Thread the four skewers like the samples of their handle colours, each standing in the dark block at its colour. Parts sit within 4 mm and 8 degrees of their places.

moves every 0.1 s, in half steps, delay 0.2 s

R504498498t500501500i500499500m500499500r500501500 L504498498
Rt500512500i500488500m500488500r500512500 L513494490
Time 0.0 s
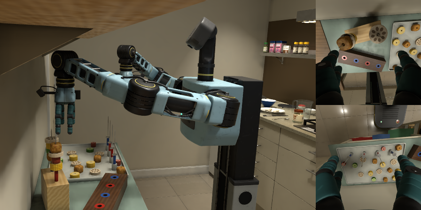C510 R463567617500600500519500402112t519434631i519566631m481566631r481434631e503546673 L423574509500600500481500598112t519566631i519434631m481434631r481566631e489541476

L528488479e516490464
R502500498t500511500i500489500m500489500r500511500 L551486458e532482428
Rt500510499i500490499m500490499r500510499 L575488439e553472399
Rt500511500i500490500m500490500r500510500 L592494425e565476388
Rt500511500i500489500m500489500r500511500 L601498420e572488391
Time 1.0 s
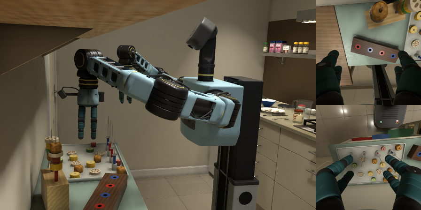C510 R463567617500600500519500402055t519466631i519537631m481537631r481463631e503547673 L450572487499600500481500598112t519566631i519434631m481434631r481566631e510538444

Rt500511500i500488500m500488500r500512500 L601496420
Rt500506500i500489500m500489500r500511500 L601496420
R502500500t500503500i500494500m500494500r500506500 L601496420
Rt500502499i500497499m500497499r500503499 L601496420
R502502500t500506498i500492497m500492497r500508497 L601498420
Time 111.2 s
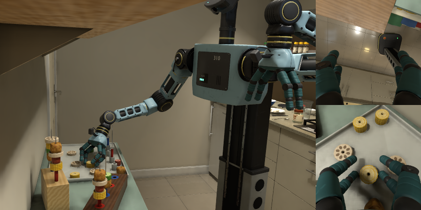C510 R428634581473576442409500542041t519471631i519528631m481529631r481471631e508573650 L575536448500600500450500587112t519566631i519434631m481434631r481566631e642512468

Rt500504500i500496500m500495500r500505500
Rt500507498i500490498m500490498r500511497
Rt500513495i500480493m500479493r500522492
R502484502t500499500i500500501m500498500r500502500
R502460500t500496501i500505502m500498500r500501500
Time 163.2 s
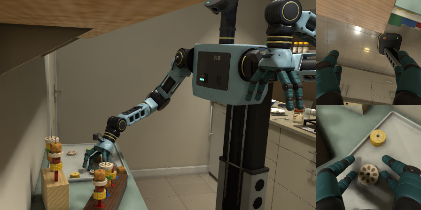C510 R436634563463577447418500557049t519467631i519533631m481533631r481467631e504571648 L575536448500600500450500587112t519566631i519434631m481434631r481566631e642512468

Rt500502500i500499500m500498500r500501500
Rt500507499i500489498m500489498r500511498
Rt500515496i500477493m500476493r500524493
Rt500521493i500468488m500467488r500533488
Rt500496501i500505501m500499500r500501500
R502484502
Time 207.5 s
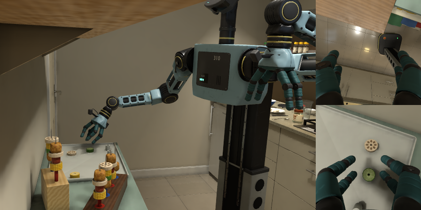C510 R416623633451577459436501577049t519467631i519532631m481532631r481467631e517565665 L575536449500600500450500587112t519566631i519434631m481434631r481566631e642512468

R502566500
R502560500
R502540500
R504520502
R502506502502500502500
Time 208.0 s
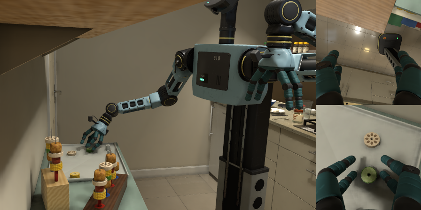C510 R416634633451576458436501577049t519467631i519532631m481532631r481467631e516568661 L574536449500600500450500587112t519566631i519434631m481434631r481566631e642512468

R502500502
hold
R502498502500500500500
Rt500510500i500495500m500495500r500510500
hold
Rt500505500i500495500m500495500r500505500
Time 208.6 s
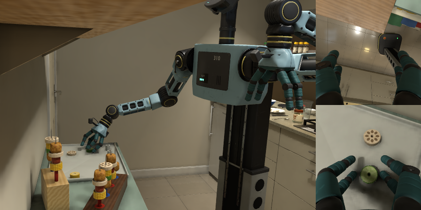C510 R416634633451577459436500577049t519468631i519532631m481532631r481467631e516568661 L575536449500600500450500587112t519566631i519434631m481434631r481566631e642512468

Rt500503500i500495500m500495500r500505500
Ri500495500m500495500
Rt500501500i500499500m500499500r500501500
Rt500506498i500491497m500490497r500510497
Rt500513496i500481494m500479493r500521493
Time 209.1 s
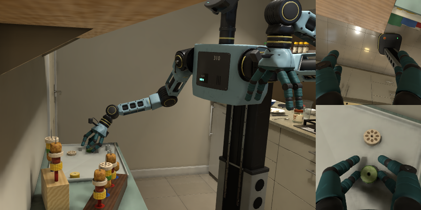C510 R416634633451577459436500577033t519477631i519525631m481526631r481476631e516568661 L575536449500600500450500587112t519566631i519434631m481434631r481566631e642512468

R502486500t500517494i500475490m500472489r500527489
R502460498t500511496i500483493m500476491r500524491
R512438479500496500500t500490504i500512505m500497501r500500501
R528428446500488500500t500486505i500518507e520478532
R545430416500482500500e521480528
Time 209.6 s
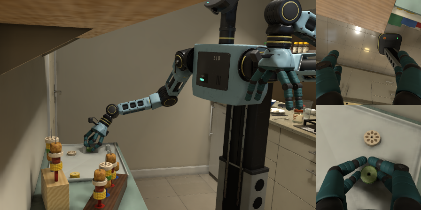C510 R416631633450577459436500577000t519491626i519505624m481525631r481478631e517567663 L574536449500600500450500587112t519566631i519434631m481434631r481566631e642512468

R554438397500476500500m500495500
R559444386498474500500m500495499
R561446384498474500500m500495499r500504499
R561448384498474498500m500495498
R561448384498472498500m500495498r500505498
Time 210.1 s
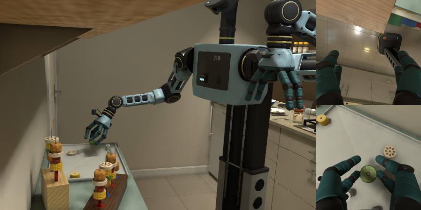C510 R426618615456577453426499568029t519478631i519522631m481524632r481475632e521564667 L575536449500600500450500587112t519566631i519434631m481434631r481566631e642512468

R559448384498472498500m500494498
R561448384498472500500r500506498
R561448384498474500500
R561446384498474500500r500507498
R561446384498474498500m500493498
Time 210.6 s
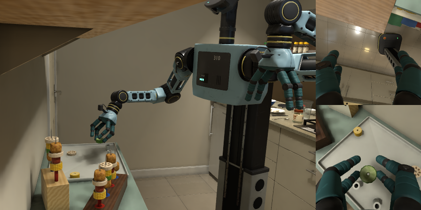C510 R438607590466577446415499553029t519478631i519523631m481524631r481475631e518565665 L575536449500600500450500587112t519566631i519434631m481434631r481566631e642512468

R561446384500472498500r500508498
R561446384500472500500r500508499
R561446384498472500500
R561446386498474500500m500492498
R561446386498474498500r500509498
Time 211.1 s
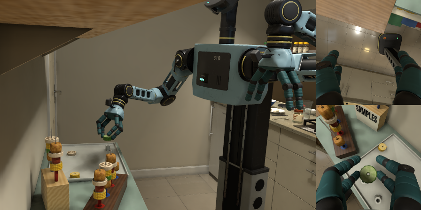C510 R451596566476577441407499537029t519478631i519523631m481524631r481475631e509568657 L575536448500600500450500587112t519566631i519434631m481434631r481566631e642512468

R556450395498476500500m500491498
R548458412498478500500r500510498
R535470438498484500500
R520482467
Rm500490497r500510497
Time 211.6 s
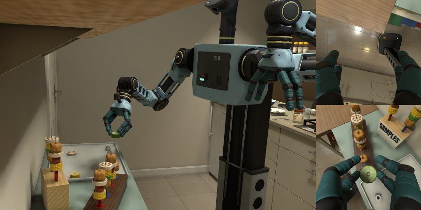C510 R462587544486577437402500521029t519478631i519523631m481524631r481476632e500572642 L575536448500600500450500587112t519566631i519434631m481434631r481566631e642512468

hold
Rr500511497
Rm500489497
hold
Rm500488497r500511497
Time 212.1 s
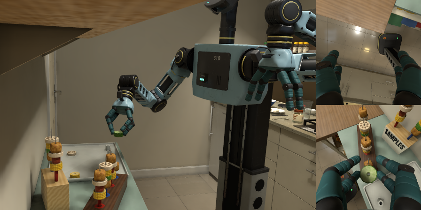C510 R464585541488576437402500518029t519478631i519523631m481524631r481476631e500572641 L575536448500600500450500587112t519566631i519434631m481434631r481566631e642512468

hold
R500500504r500512497
Rm500487497
hold
Rr500512496
Rm500487497r500513496
hold
Rm500486496
R502500496
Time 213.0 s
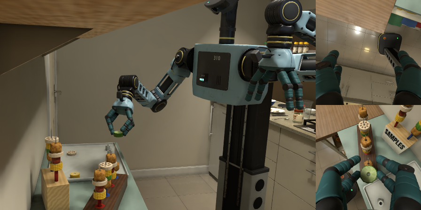C510 R464585541488576437402500518029t519478631i519523631m481524632r481477631e500572641 L575536448500600500450500587112t519566631i519434631m481434631r481566631e642512468

R497500472m500485496r500513496
R492500451
R489502441
R492506449m500484495r500514496
R497510470
R501514488
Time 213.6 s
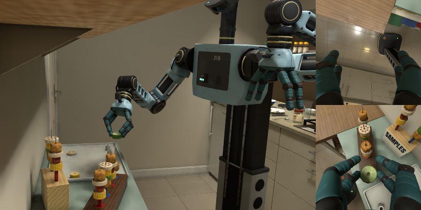C510 R463586534489577437402500518029t519478631i519523631m481524632r481476631e497573632 L575536448500600500450500587112t519566631i519434631m481434631r481566631e642512468

R502520500
R500530504500500500500m500484495
R500546504m500483495r500515496
R500562502
R500578504
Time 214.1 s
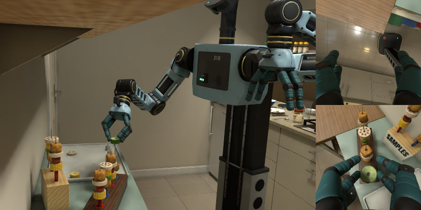C510 R462590531489577437402500518029t519478631i519523631m481524631r481476631e498574631 L575536448500600500450500587112t519566631i519434631m481434631r481566631e642512468

R500582504m500483494
R503578506r500516495
R503562506m500483494
R502536504m500483494
hold
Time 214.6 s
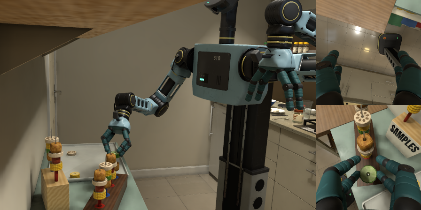C510 R462606531489577437402500518029t519478631i519523631m481523631r481476631e503577633 L575536448500600500450500587112t519566631i519434631m481434631r481566631e642512468

Rr500517495
Rm500482494
R500500504r500517494
Rr500518494
hold
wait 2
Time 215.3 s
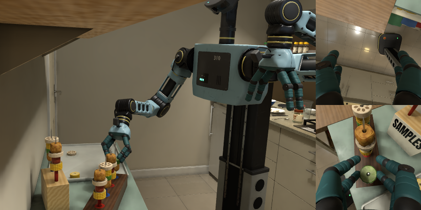C510 R462609531489577437402500518029t519478631i519523631m481523631r481476631e504577633 L575536448500600500450500587112t519566631i519434631m481434631r481566631e642512468

hold
Rt500491500i500509500m500490496r500510496
Rt500489500i500511500m500494496r500506496
Rt500491500m500496496r500505496
Ri500505500m500497497r500503497
Rm500498499r500502499
Rm500499500r500501500
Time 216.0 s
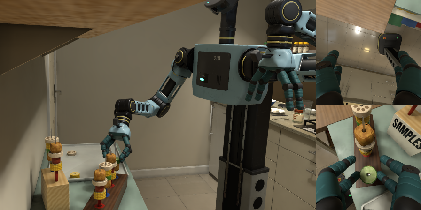C510 R462609531489577437402500518049t519467631i519532631m481525629r481475629e504577633 L575536448500600500450500587112t519566631i519434631m481434631r481566631e642512468

R501494510m500501500r500499500
R505480528m500502501r500498501
R500470550500498500500m500504501r500496501
R479476575500492500500m500505501r500495501
R449494584500486500500m500506501r500494501
R416520570500484500500
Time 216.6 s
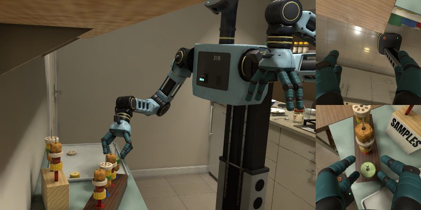C510 R462606537489577437401500517049t519467631i519533631m481528630r481472630e504575639 L575536448500600500450500587112t519566631i519434631m481434631r481566631e642512468

R393542549500484500500r500497501
R378552528500486500500
R373556517500488500500
R372556511500490500500
R378554508500492502500
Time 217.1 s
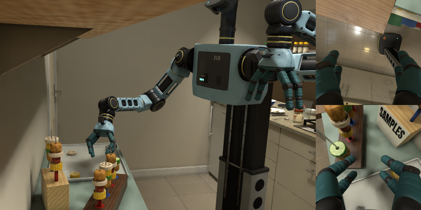C510 R441613547497577436400501505049t519467631i519533631m481532631r481467631e495570638 L574536448500600500450500587112t519566631i519434631m481434631r481566631e642512468

R398546506500494502500
R424534505500496502500
R456520503
hold
hold
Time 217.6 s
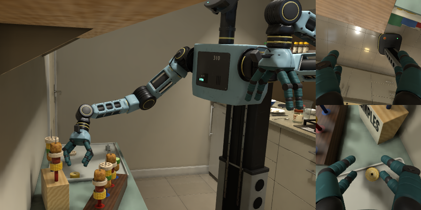C510 R421623548501576435400501500049t519467631i519533631m481532631r481467631e485565621 L574536448500600500450500587112t519566631i519434631m481434631r481566631e642512468

hold
hold
hold
hold
R502498500
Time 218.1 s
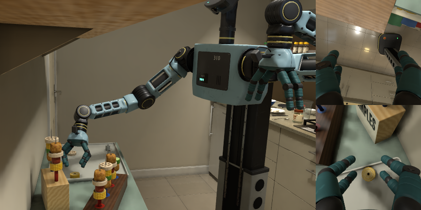C510 R420623548500577436400500501049t519467631i519533631m481532631r481467631e485565621 L575536448500600500450500587112t519566631i519434631m481434631r481566631e642512468

hold
hold
hold
R502524500
R502550500
R504562500
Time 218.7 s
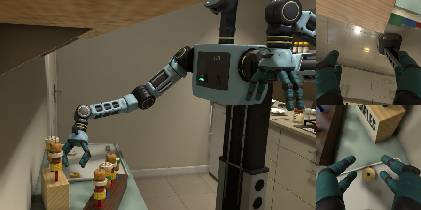C510 R420624547500577436400500501049t519467631i519533631m481532631r481467631e485565620 L575536448500600500450500587112t519566631i519434631m481434631r481566631e642512468

R504556502
R502536502
hold
hold
R502500504
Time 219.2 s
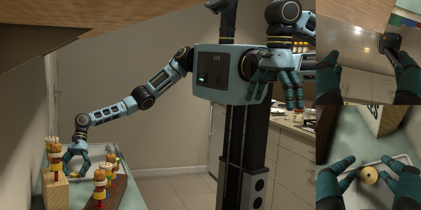C510 R420633547500576435400500500049t519467631i519533631m481532631r481467631e485564614 L575536448500600500450500587112t519566631i519434631m481434631r481566631e642512468

hold
hold
Rt500505500i500495500m500495500r500505500
hold
Rt500505500i500495500r500505500
Rt500505500i500495500m500495500r500505500
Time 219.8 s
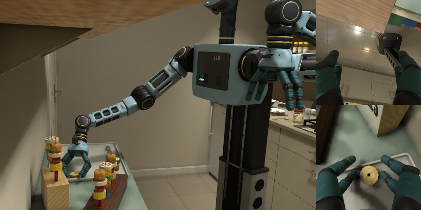C510 R420634547500577436400500501044t519470631i519530631m481530631r481470631e485564614 L575536448500600500450500587112t519566631i519434631m481434631r481566631e642512468

Rt500505500i500495500m500496500r500505500
Ri500495500m500495500r500505500
Rt500504499i500494499m500494499r500506499
Rt500510497i500484495m500484495r500517495
R500486502t500515495i500476491m500475491r500526490
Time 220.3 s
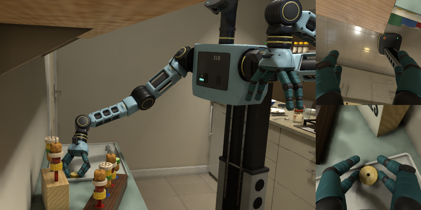C510 R420634547500577436400500501031t519477631i519523631m481525631r481475631e485564614 L575536448500600500450500587112t519566631i519434631m481434631r481566631e642512468

R502460502t500498501i500503501m500499500r500501500
R516434502500502500500
R545414503500504500500m500499501
R573406502500508500500m500497500r500502500e536522601
R593404499498510500500
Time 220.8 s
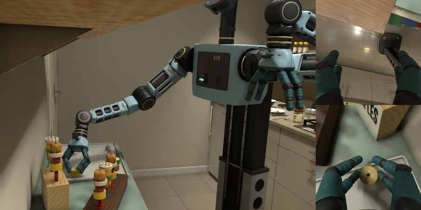C510 R422625547499577436400500502026t519478631i519520630m481525631r481475631e487567622 L574536448500600500450500587112t519566631i519434631m481434631r481566631e642512468

R602406494498512498500
R606408490498512498500m500496500r500503499
R605408486498514498500r500504499
R603408484498516498500m500495499
R603408482498518498500r500505499
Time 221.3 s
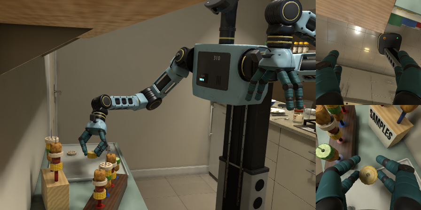C510 R442606546492577437401499511030t519477631i519523631m481525632r481475631e495569640 L575536448500600500450500587112t519566631i519434631m481434631r481566631e642512468

R601408482500518498500
R592414481500518498500m500495499
R577428485500514498500
R553450490498510498500r500506499
R530472495m500494498
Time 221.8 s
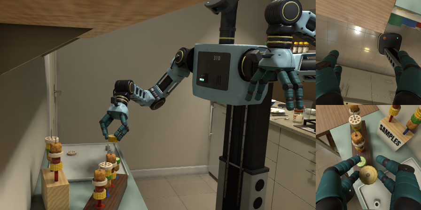C510 R461588542484577438403499524030t519477631i519523631m481524632r481475631e498570643 L575536448500600500450500587112t519566631i519434631m481434631r481566631e642512468

hold
Rr500507498
R502498502500500500500
hold
Rm500493498r500507498
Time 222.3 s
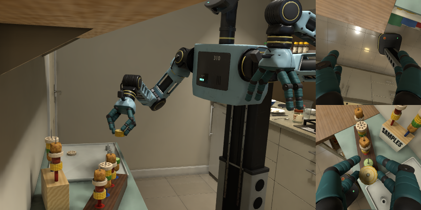C510 R465584542483577438403500526030t519477631i519523631m481524631r481476631e498571643 L575536448500600500450500587112t519566631i519434631m481434631r481566631e642512468

R500498498r500507498
R493498477
R486500451r500508498
R483504440m500492498
R483506444
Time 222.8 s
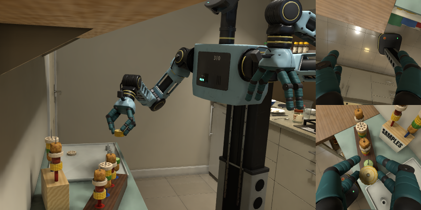C510 R464584538483577438403500526030t519477631i519523631m481524631r481476631e497571639 L575536449500600500450500587112t519566631i519434631m481434631r481566631e642512468

R490510465
R496514486
R500520500m500491498r500509498
R502528504
R500552504
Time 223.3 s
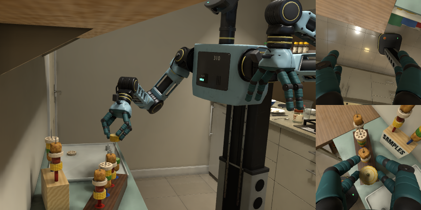C510 R462588530483577438403500526030t519477631i519523631m481524631r481476631e496572632 L575536448500600500450500587112t519566631i519434631m481434631r481566631e642512468

R500576502
R500586502
R502578504m500490498r500510498
R503552506
hold
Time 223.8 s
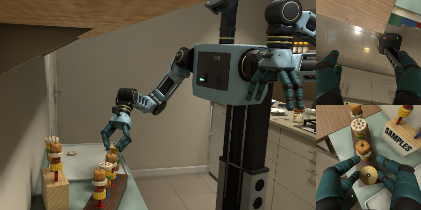C510 R462601530483577438403500526030t519477631i519523631m481524631r481476631e500575633 L575536448500600500450500587112t519566631i519434631m481434631r481566631e642512468

hold
Rm500489498
hold
Rm500489497
Rt500488500i500512500m500502498r500498499
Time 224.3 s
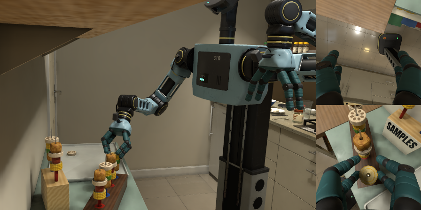C510 R462604530483577438404500526030t519477631i519523631m481524632r481476631e501575634 L575536448500600500450500587112t519566631i519434631m481434631r481566631e642512468

Rt500485500i500515500m500507499r500493499
Rm500510499r500490499
Rm500510500r500490500
Rm500508500r500492500
Rm500506500
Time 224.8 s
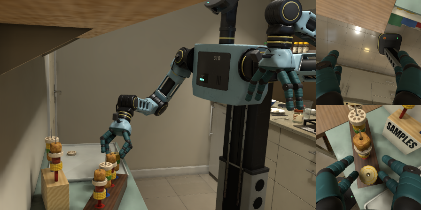C510 R462604530483577438404500526058t519463631i519537631m481533631r481467631e501575634 L575536448500600500450500587112t519566631i519434631m481434631r481566631e642512468

Rr500497500
hold
R504490514
R510476533
R503466560500502500500
R486468588500508500500
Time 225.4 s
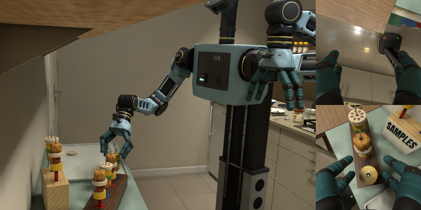C510 R462604531483577438404500526059t519463631i519537631m481537631r481463631e501575636 L575536448500600500450500587112t519566631i519434631m481434631r481566631e642512468

R462484607500514500500e506464586
R441506612500518500500
R424522610500520500500
R416530606500522500500
R414532605500522500500
